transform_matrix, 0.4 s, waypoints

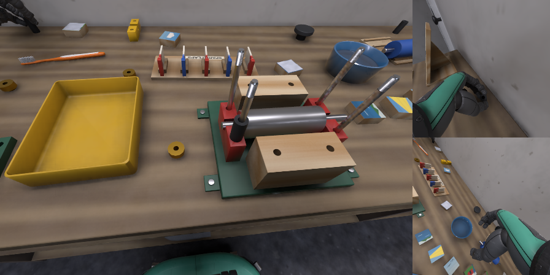R 503 -473 241, 0 0 -100, 91 42 0, 59, tips 15 10 124, 23 84 125, 6 84 126, -10 41 66, -21 39 59. L 808 407 35, 47 -13 -87, -26 -97 0, 13, tips 15 -33 125, 24 -60 126, 6 -60 126, -10 -40 66, -21 -39 59. Base. Head -7 36. Camera 229 -11 248, 56 -10 -82, -11 -99 4
right matrix: -0.418 0.908 0.000 0.503 0.908 0.418 0.004 -0.473 0.003 0.002 -1.000 0.241; gripper: 0.059; thumb: 0.015 0.010 0.124; index: 0.023 0.084 0.125; middle: 0.006 0.084 0.126; ring: -0.010 0.041 0.066; little: -0.021 0.039 0.059
left matrix: 0.842 -0.258 0.474 0.808 -0.226 -0.966 -0.126 0.407 0.491 -0.001 -0.871 0.035; gripper: 0.013; thumb: 0.015 -0.033 0.125; index: 0.024 -0.060 0.126; middle: 0.006 -0.060 0.126; ring: -0.010 -0.040 0.066; little: -0.021 -0.039 0.059
base: 0.000 0.000 0.000
head: -0.121 0.621

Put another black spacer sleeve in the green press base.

right matrix: -0.418 0.908 0.000 0.503 0.908 0.418 0.004 -0.472 0.003 0.002 -1.000 0.241; ring: -0.010 0.041 0.065
left matrix: 0.842 -0.258 0.474 0.809 -0.226 -0.966 -0.126 0.407 0.490 -0.001 -0.872 0.036; gripper: 0.000; thumb: 0.016 -0.042 0.122; index: 0.023 -0.057 0.124; middle: 0.006 -0.054 0.123; ring: -0.010 -0.040 0.063; little: -0.021 -0.039 0.057
head: -0.123 0.621
